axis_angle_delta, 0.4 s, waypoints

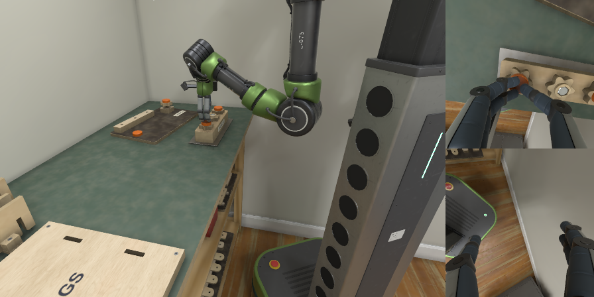R 195 -212 767, 38 -11 -92, 69 -63 36, 126, tips 0 -75 146, 12 74 147, -12 74 147. L 351 376 911, 1 0 -100, 90 -44 1, 0, tips 0 9 144, 12 -9 146, -12 -8 145. Base. Camera -505 572 1241, 85 -26 -47, -29 -96 0

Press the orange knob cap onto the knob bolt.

right position: 0.0 0.1 0.0; rotation: -0.30 -0.33 -0.89 0.4
left position: 0.2 0.6 2.1; rotation: -0.46 0.89 -0.01 0.6; gripper: 4.9; thumb: 0.0 3.1 0.2; index: 0.0 -2.8 0.2; middle: 0.0 -2.9 0.2
base: 0.0 0.0 0.0
